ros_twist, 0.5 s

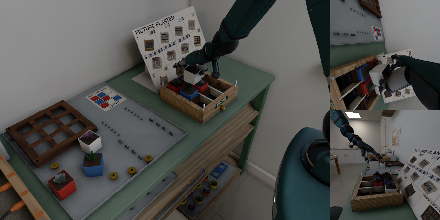R 495 -347 190, -5 -51 -86, 100 -4 -4, 69, tips 17 42 122, 27 143 97, 3 109 125. Base. Camera 220 476 730, 35 -68 -65, -89 -45 -1

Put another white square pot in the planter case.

twist: {linear: {x: -0.049, y: -0.224, z: -0.063}, angular: {x: 0.02, y: -0.04, z: -0.39}}
gripper: {position: 0.054}
thumb: {thumb_x: 0.000, thumb_y: 0.000, thumb_z: 0.000}
index: {index_x: 0.000, index_y: 0.000, index_z: 0.000}
middle: {middle_x: 0.000, middle_y: 0.000, middle_z: 0.000}
cmd_vel: {linear: {x: 0.000, y: 0.000}, angular: {z: 0.000}}
